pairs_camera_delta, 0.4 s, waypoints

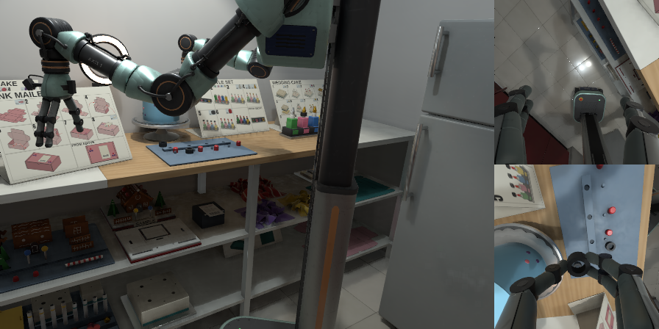R -256 -278 1577, -6 94 33, 46 32 -83, 23, tips 0 -19 145, 12 20 146, -12 20 146. L -459 -78 912, -6 95 32, 12 -31 94, 126, tips 0 75 145, 12 -74 147, -12 -74 147. Base. Camera 466, 6 -95 -32

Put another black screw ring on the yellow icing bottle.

R: position x=+2 y=-8 z=-1 rotation rx=+0.2 ry=-3.7 rz=-1.4 grip=-15 thumb thumb_x=+0 thumb_y=+13 thumb_z=-5 index index_x=+0 index_y=-10 index_z=-3 middle middle_x=+0 middle_y=-12 middle_z=-4 | L: position x=-1 y=+0 z=+1 rotation rx=+0.1 ry=+0.0 rz=+0.0 | base forward=+0 left=+0 turn_left=+0.1
